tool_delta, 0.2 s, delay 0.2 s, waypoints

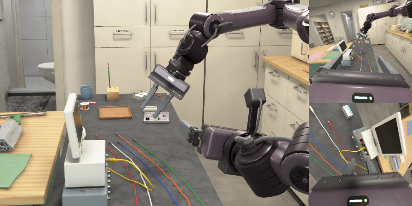R -11 370 1259, -57 82 -11, -81 -53 24, 32. L 113 274 793, -20 10 98, 96 21 17, 110. Camera 641, 0 27 96, 100 0 0

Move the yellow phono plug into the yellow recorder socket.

R494509577499497590501 L500500499500500500500
